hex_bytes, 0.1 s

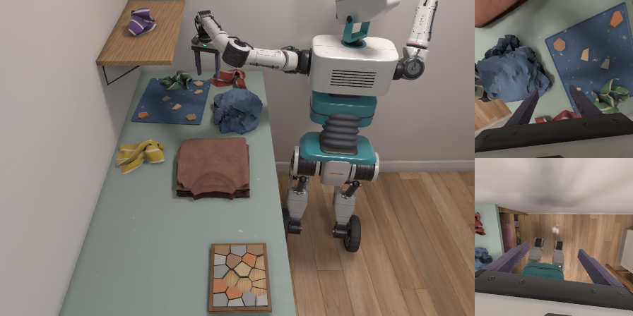R 538 685 1750, 0 100 0, 99 0 -12, 128. L -132 884 1571, 1 100 0, -95 1 33, 80. Base. Camera 1060, 0 67 74, 100 0 0

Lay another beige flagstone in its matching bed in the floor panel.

80080080080080080000077C8B88487F78028005F6800800800
